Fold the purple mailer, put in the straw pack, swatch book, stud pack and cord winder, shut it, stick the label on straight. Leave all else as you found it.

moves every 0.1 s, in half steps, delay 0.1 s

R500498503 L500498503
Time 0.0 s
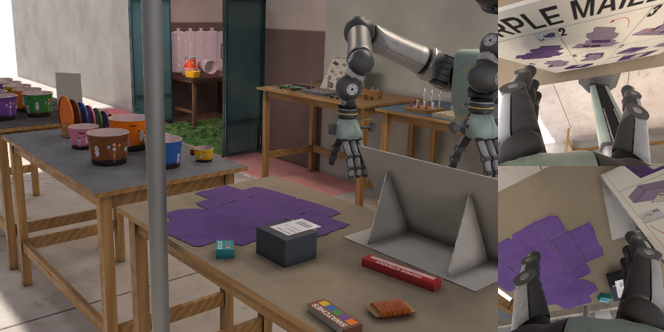C515 R572617675500600500538500408126t500425645i523574647m500574647r477574647e590521745 L641600607500600501462499592126t500576645i523426647m500426647r477426647e707498582

B500498501
B500494503
L502498504 B500487506
B500480508
B501474511
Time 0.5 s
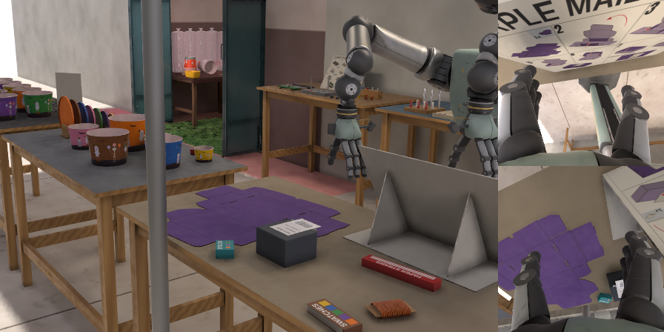C515 R571617676500600500540500408126t500425645i523574647m500574647r477574647e589521746 L641600609500600501460499592126t500576645i523426647m500426647r477426647e706498584

B501468514
L500498503 B501462517
B501457519
B502452521
B502447523
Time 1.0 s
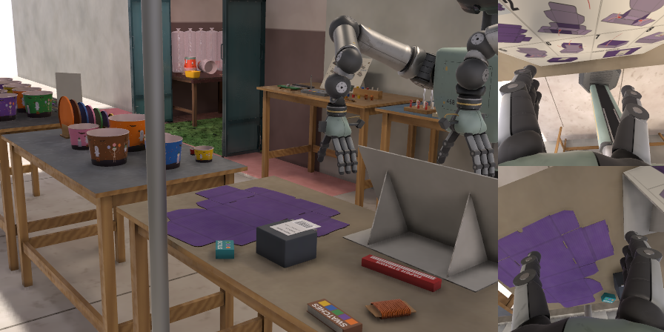C515 R565617687500600500545500411126t500425645i523574647m500574647r477574647e579521756 L639600624500600501455499589126t500576645i523426647m500426647r477426647e706498601

B502442525
R501500506 B502440526
B502435528
B503433529
B503431530
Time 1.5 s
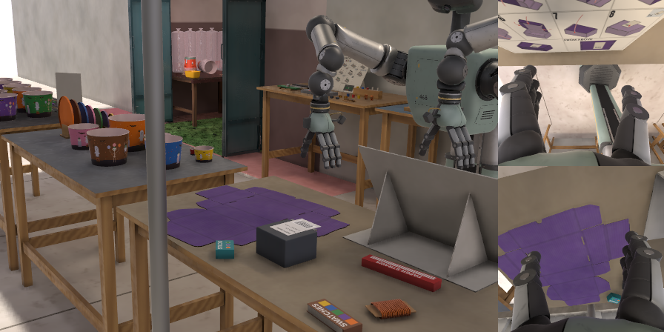C515 R554617702500600500554500416126t500425645i523574647m500574647r477574647e561521772 L633600647500600501446499584126t500576645i523426647m500426647r477426647e702498630

B503428532
B503427532
B503426532
B503426532
B503427532
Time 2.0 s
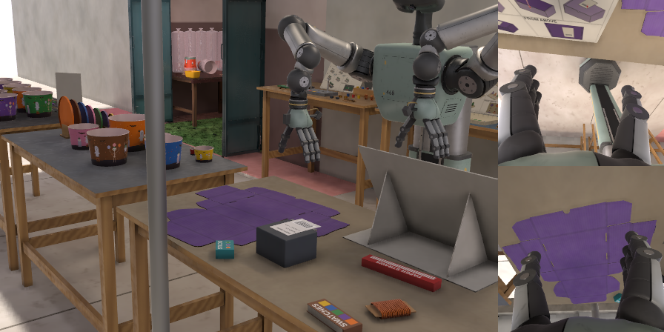C515 R538617719500600500563500423126t500425645i523574647m500574647r477574647e538521789 L624600673499600501437499577126t500576645i523426647m500426647r477426647e695498665

B503428532
B503431531
B503432530
B502435528
B502439526
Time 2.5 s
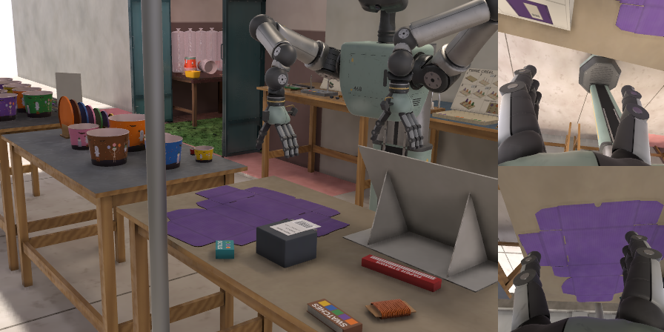C515 R521617733500600500572500431126t500425645i523574647m500574647r477574647e513521803 L612600698499600500428499569126t500576645i523426647m500426647r477426647e683498698

B502443525
B502447523
B502451521
B501457519
B501462517
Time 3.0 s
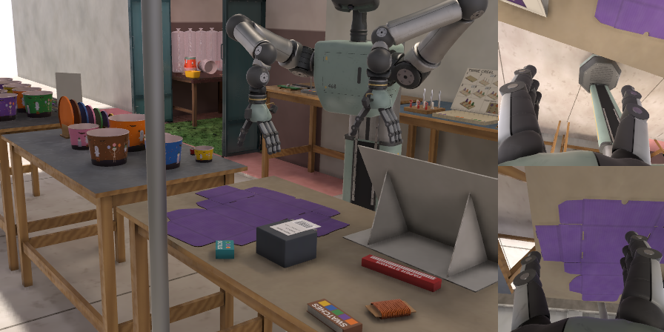C515 R507617743500600500578500437126t500425645i523574647m500574647r477574647e491521812 L600599716500600500422499563126t500576645i523426647m500426647r477426647e671498723

B501468514
B501474511
B500481508
B500487506
B500493503
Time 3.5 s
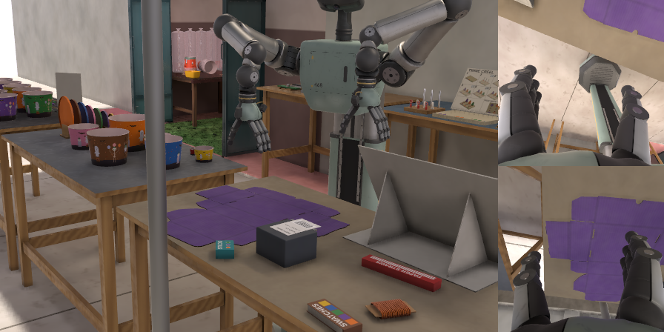C515 R499617748500600500580500441126t500425645i523574647m500574647r477574647e480521816 L594599725500600500420500559126t500576645i523426647m500426647r477426647e663498736

hold
hold
hold
hold
hold
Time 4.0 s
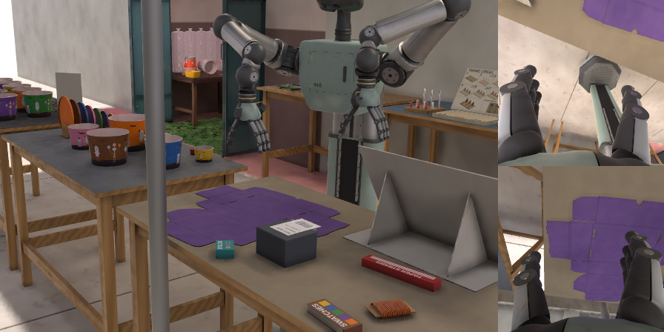C515 R499617748500600500581500441126t500425645i523574647m500574647r477574647e479521816 L594600725499600500419499559126t500576645i523426647m500426647r477426647e662498737

hold
R500492503 L500492503
R500478503e502484497 L500478503e496482499
R500462503e501466498 L500462503e494464498
R500452503e501458498 L500452503e496454499
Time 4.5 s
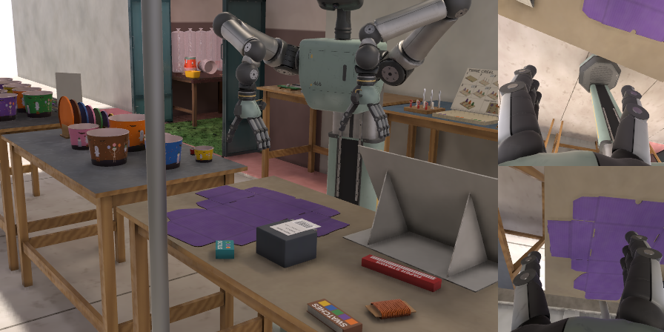C515 R499613748500600500581500441126t500425645i523574647m500574647r477574647e479519817 L594596725499600500419499559126t500576645i523426647m500426647r477426647e663497738

R499450504e502458497 L499450504e497456500
R500454503e502460497 L499454504e496458499
R500466503e501464496 L500464503e492462494
R500484503e500480493 Le492474491
hold
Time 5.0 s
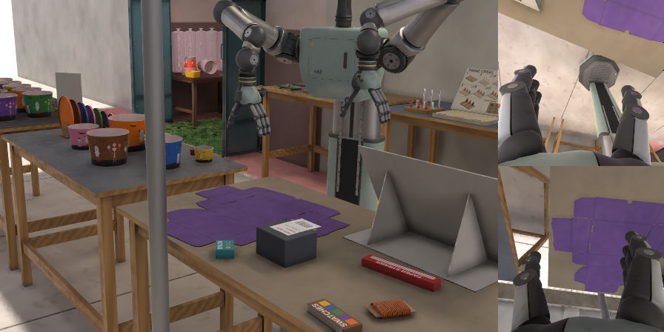C515 R499602748500600500581500441126t500425645i523574647m500574647r477574647e479507817 L594585725499600500419499559126t500576645i523426647m500426647r477426647e663485738

hold
hold
hold
hold
Lt500485506i500508504m500508504r500508504
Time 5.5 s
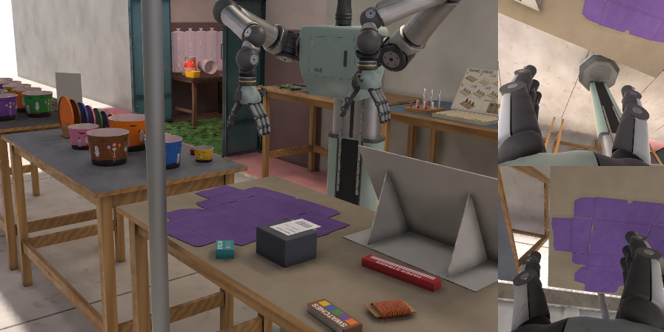C515 R499602748500600500581500441126t500425645i523574647m500574647r477574647e479507816 L594585725499600500419499559126t500576645i523426647m500426647r477426647e662484737

Lt500452511i500526509m500526509r500526509
Lt500420503i500549510m500549510r500549510
Lt500402482i500555505m500555505r500555505
hold
hold
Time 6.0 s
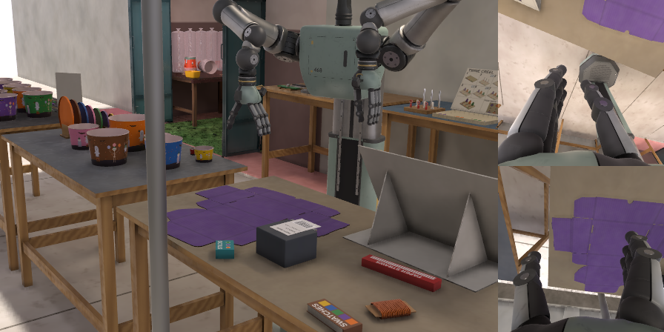C515 R499602748500600500581500441126t500425645i523574647m500574647r477574647e479507816 L594586725499600500419499559001t500494650i523476657m500476657r477476657e662484737

R500498503 Lt500478486
Lt500489492i500505497m500517497r500505497
Lt500499497i500507487m500524486r500507487
Lt500511499i500507469m500524467r500507469
Lt500517500i500496462m500514458r500496462
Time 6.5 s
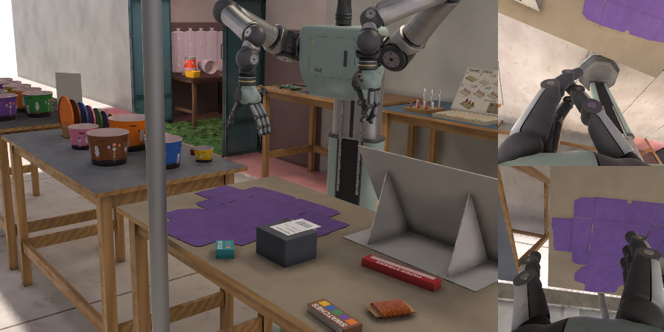C515 R499602748500600500581500441126t500425645i523574647m500574647r477574647e479507816 L594585725499600500419499559000t500484645i523497647m500476654r477497647e662484737

Lt500518500i500491471m500514461r500491471
Lt500515502m500511471
Lt500507500i500494496m500499490r500494496
Lt500502499i500497497m500498497r500497497
Lt500500499i500498496m500500498r500498496
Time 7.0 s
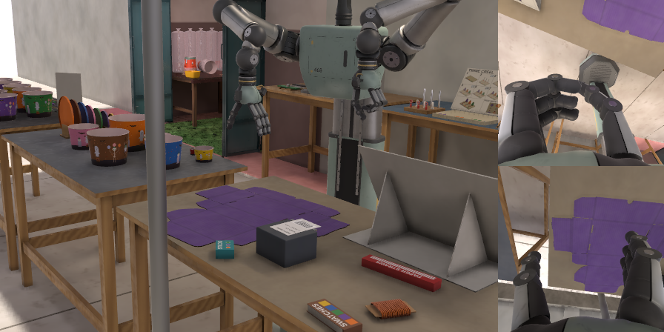C515 R499602748500600500581500441126t500425645i523574647m500574647r477574647e479507816 L594585725499600500419499559000t500501644i523490612m500487611r477490612e662484737

Rt500509504i500493503m500493503r500493503
Rt500543511i500478508m500478508r500478508 Lm500501498
Rt500575505i500454510m500454510r500454510 Lt500499501
Rt500597486i500445506m500445506r500445506
Rt500580476i500460502m500460502r500460502
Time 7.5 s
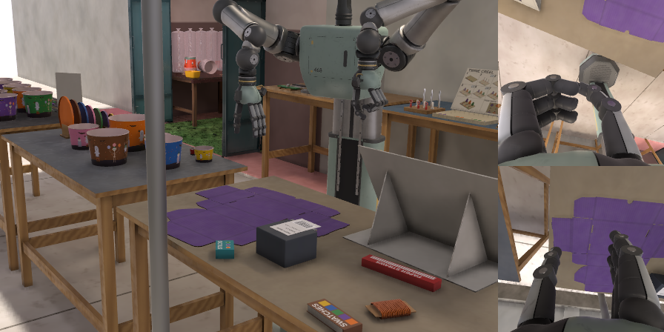C515 R499602748500600500581500441055t500472656i523544656m500544656r477544656e479507816 L594585725499600500419499559000t500501645i523489608m500488609r477489608e662484737

Ri500479499m500479499r500479499 Lt500499500m500501500
Rt500525484m500494499
Rt500509494i500495497m500483496r500495497
Rt500500498i500491487m500477486r500491487
Rt500488500i500495468m500478468r500495468
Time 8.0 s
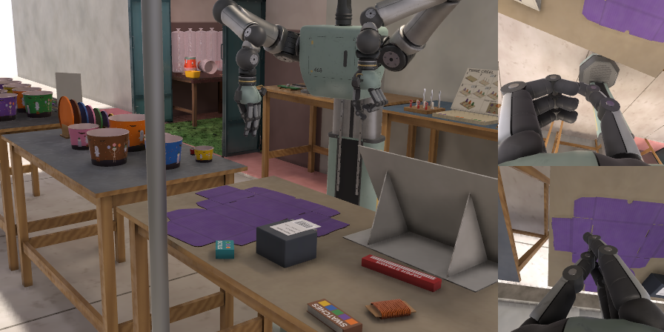C515 R499602748500600500581500441000t500520644i523512656m500530657r477512656e479507816 L594585725499600500419499559000t500500645i523489608m500489608r477489608e662484737

Rt500482500i500500459m500486457r500500459
Rt500484501i500507471m500487461r500507471
Rt500488501m500488474
Rt500492501i500505497m500500493r500505497
Rt500495500i500504497m500500496r500504497
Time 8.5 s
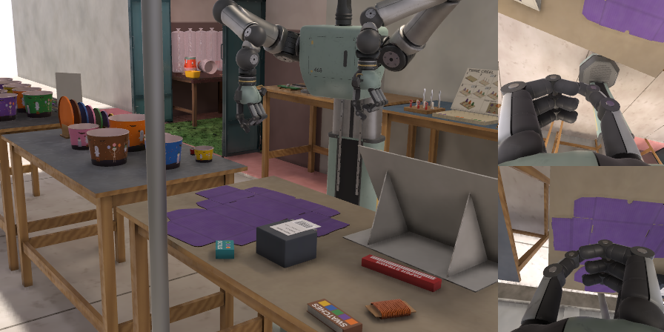C515 R499602748500600500581500441000t500503645i523508613m500513613r477508613e479507816 L594585725499600500419499559000t500500645i523489608m500489608r477489608e662484737

Rt500500498i500502496m500499496r500502496
Rt500498501 L500496503500498500500
Rt500499501 L502496497499494502500
Rm500499499 L505494491499490504500
Rt500500501 L508492483499484504500e515504504
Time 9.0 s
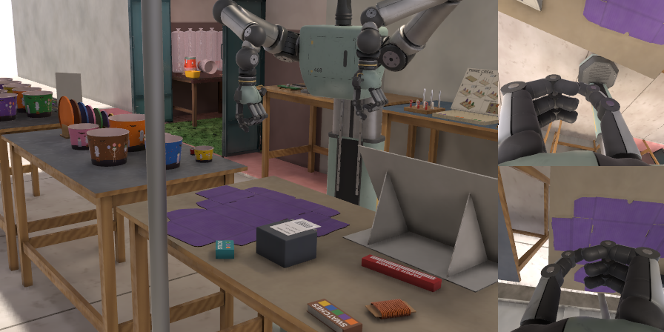C515 R499602748500600500581500441000t500499644i523511608m500513609r477511608e479507816 L594585724499600500418499557000t500500645i523489608m500489608r477489608e663484738

Rt500501501m500499499 L513490477498478506500e520502507
L515490474498472509500e528506509
L519490469499466512500e535512510
L522490461500460513500e540516511
L525490458502456514500e543520510
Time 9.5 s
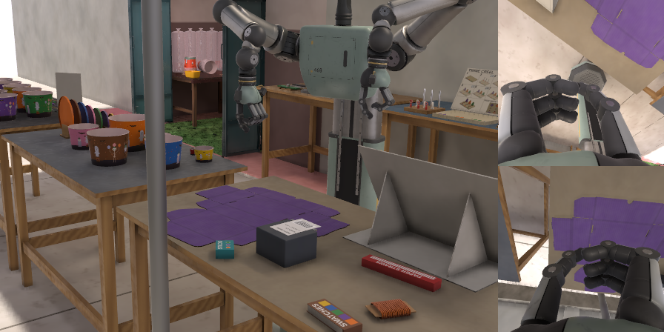C515 R499602748500600500581500441000t500500645i523511608m500512608r477511608e479507816 L597583717492600499408493537000t500500645i523489608m500489608r477489608e671486740

L529492456503452515500e550526511
L531494456505450519500e551532512
L534498456507446520500e553538513
L535504454509442522500e553546513
L534510456513440523500e551552509
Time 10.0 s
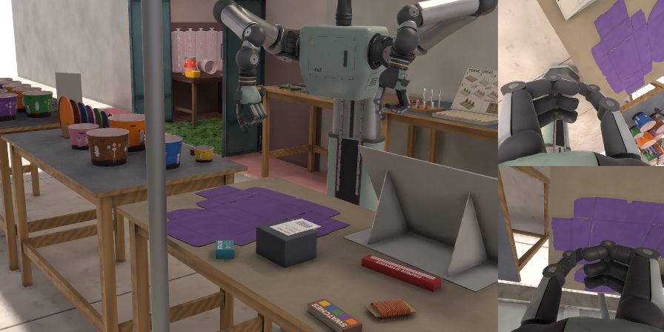C515 R499602748500600500581500441000t500500645i523511608m500512608r477511608e479507816 L606582703474597496404474487000t500500645i523489608m500489608r477489608e686495744

L530518458517440523500e546558505
L525526464520440523500e543566503
L518536466523440525500e537572501
L510540470526442525500e531578496
L500548477530444523500e521584489
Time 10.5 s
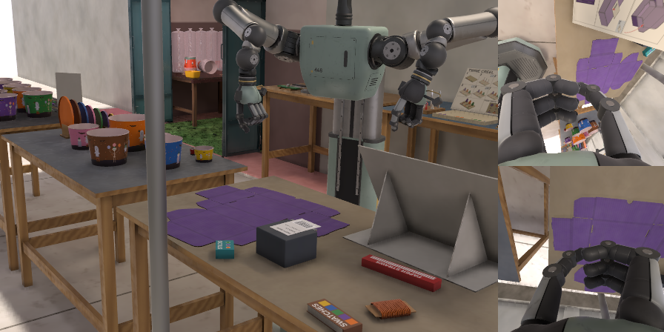C515 R499602748500600500581500441000t500500645i523511608m500512608r477511608e479507816 L612590692455589495435463433000t500500645i523489608m500489608r477489608e699512746

L486556482533448523500e511588483
L473562486534452521500e501588478
L459564491537456518500e490590470
L446564499538458516500
L432562503539462515500e470584464
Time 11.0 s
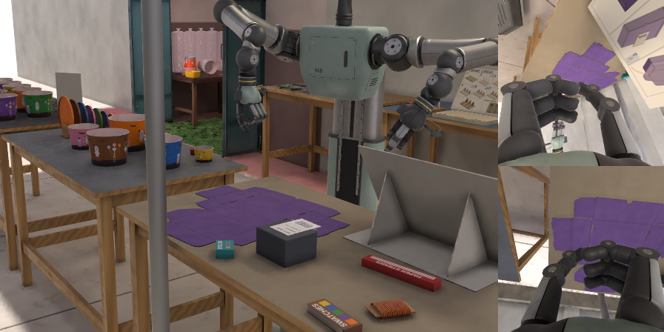C515 R499602748500600500581500441000t500500645i523511608m500512608r477511608e479507817 L606604687441581498475480405000t500500645i523489608m500489608r477489608e702535742

L423562509540466511500e458578460
L413554511536470505500e444564452
L405552515536474502500e435552450
L405546518534478498500e428538449
L409540520529480495500e424528451
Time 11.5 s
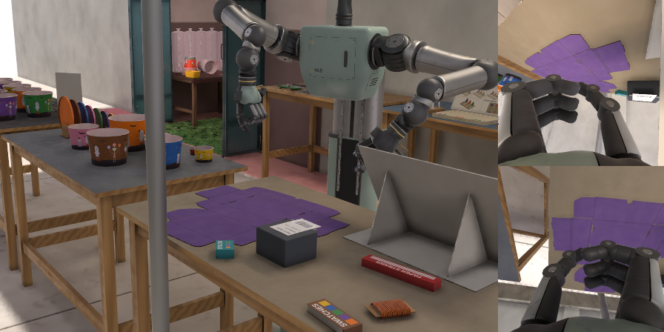C515 R499602748500600500581500441000t500500645i523511608m500512608r477511608e479507817 L581622689434574509507519402000t500500645i523489608m500489608r477489608e690553731

L411534520525480491500e423518456
L418530518521482489500e419504455
L422524516518484486500e416494458
L430518509512484484500e417488464
L436514504508484483500e419478468
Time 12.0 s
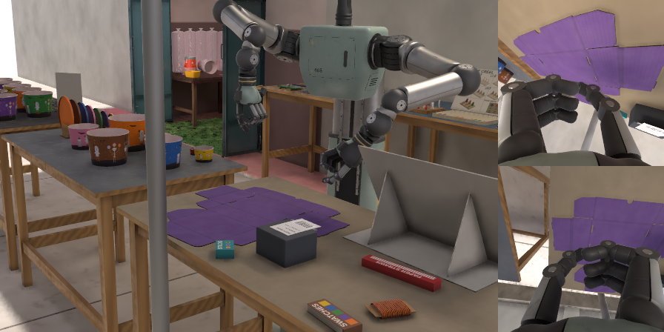C515 R499602748500600500581500441000t500500645i523511608m500512608r477511608e479507817 L560630693438577515524537410000t500500645i523489608m500489608r477489608e669556719

L446510499505484484500e421472472
L456504491501484483500e427464477
L463500486498484483500e429464481
L470496480495484484500e434462487
L477490477494484485500e440456492
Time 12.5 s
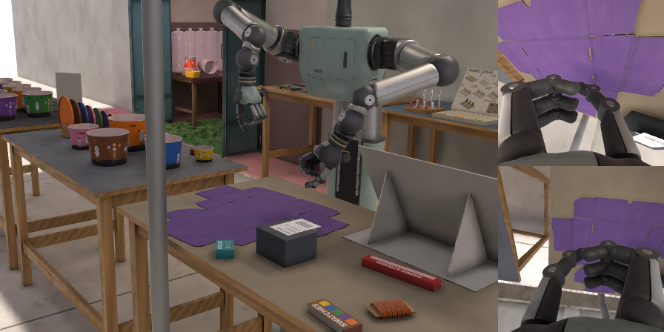C515 R499602748500600500581500441000t500500645i523511608m500512608r477511608e479507817 L546633690451586509545534417000t500500645i523489608m500489608r477489608e650548712

L481488473493484487500e444460494
L486486472490486490500e455466496
L488482473492488491500e461466498
L492482474490488493500e464468500
L495486476490490493500e466476502
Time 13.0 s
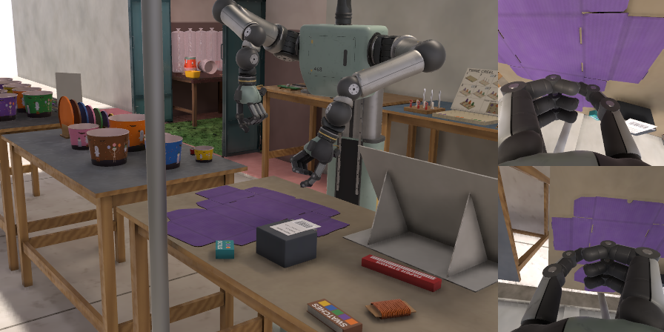C515 R499603748500600500581500441000t500500645i523511608m500512608r477511608e478506816 L542630681460591497559523422000t500500645i523489608m500489608r477489608e638537710

L495484481494492495500e470476502
L497488488495494496500e473484502
L500490490495496496500
L501494496
hold
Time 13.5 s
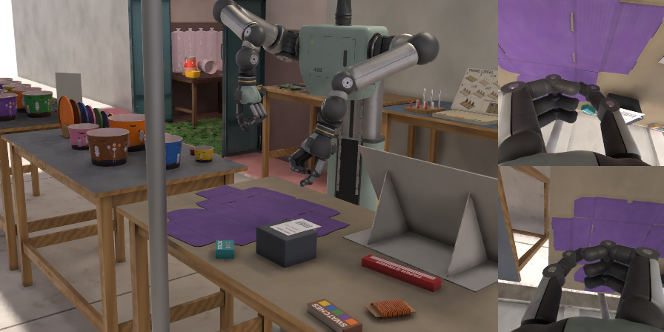C515 R499602748500600500581500441000t500500645i523511608m500512608r477511608e479506816 L541627676464593489564516425000t500500645i523489608m500489608r477489608e633531711

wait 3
L499496504
L500496507
hold
L500496503
hold
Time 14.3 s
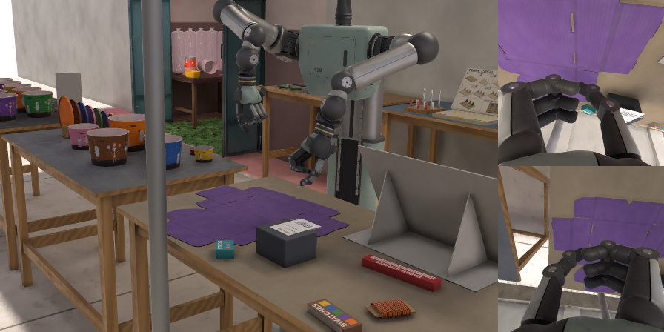C515 R499602748500600500581500441000t500500645i523511608m500512608r477511608e478506816 L541627677464593489564516425000t500500645i523489608m500489608r477489608e632531711

hold
R469538488493504492500
R435574473488508486500 L500502497
R416592468485508483500 L493528467500498500500
R411586464482508484500 L487552435
